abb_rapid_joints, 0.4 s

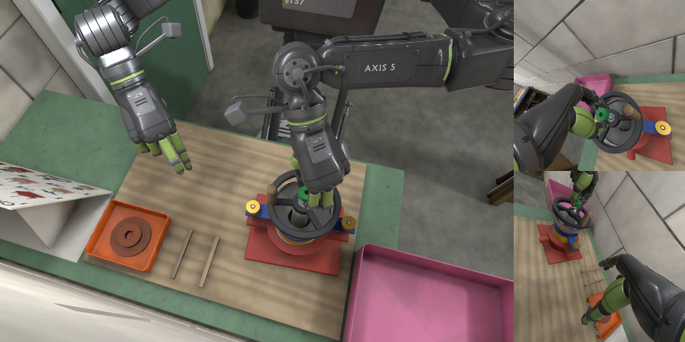R joints 60 48 -37 105 77 -85 -1, 503 -204 254, 1 1 -100, 71 71 1, 96, tips 15 -12 123, 24 106 124, 6 106 125, -10 41 67, -21 40 59. L joints 103 17 -96 93 67 -102 110, 535 72 255, 1 1 -100, -78 -62 -2, 20, tips 15 -29 124, 24 -65 125, 5 -63 125, -10 -43 56, -22 -42 51. Torso joints 453. Base. Camera 778 65 787, -43 -15 -89, -27 96 -3
T_ROB_R: MoveAbsJ [60.1,47.8,-36.8,104.6,77.0,-85.0,-1.5], vmax, fine, tool0;
T_ROB_R: g_MoveTo 96.0;
T_ROB_R: Set_thumb [14.8,-12.3,122.9];
T_ROB_R: Set_index [23.6,105.9,124.2];
T_ROB_R: Set_middle [6.3,106.2,125.4];
T_ROB_R: Set_ring [-9.8,40.5,66.5];
T_ROB_R: Set_little [-21.5,39.5,59.4];
T_ROB_L: MoveAbsJ [103.0,17.2,-96.0,92.8,66.9,-102.0,110.4], vmax, fine, tool0;
T_ROB_L: g_MoveTo 19.9;
T_ROB_L: Set_thumb [14.9,-29.2,124.4];
T_ROB_L: Set_index [23.6,-65.2,125.1];
T_ROB_L: Set_middle [5.3,-63.1,125.3];
T_ROB_L: Set_ring [-10.0,-42.9,55.9];
T_ROB_L: Set_little [-21.9,-42.2,50.9];
Set_torso [452.8];
Set_base [0.0,0.0,0.0];

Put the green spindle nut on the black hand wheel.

T_ROB_R: Set_thumb [14.9,-12.8,122.5];
T_ROB_R: Set_index [23.3,106.0,124.2];
T_ROB_R: Set_middle [6.2,106.0,125.3];
T_ROB_R: Set_little [-21.6,39.4,58.8];
T_ROB_L: MoveAbsJ [102.4,17.6,-96.0,93.5,66.4,-101.2,110.5], vmax, fine, tool0;
T_ROB_L: g_MoveTo 5.1;
T_ROB_L: Set_thumb [15.9,-43.2,120.2];
T_ROB_L: Set_index [22.2,-56.7,122.5];
T_ROB_L: Set_middle [5.4,-58.3,123.6];
T_ROB_L: Set_ring [-10.1,-43.1,55.7];
T_ROB_L: Set_little [-21.6,-42.2,50.8];
Set_base [-0.1,0.0,0.0];
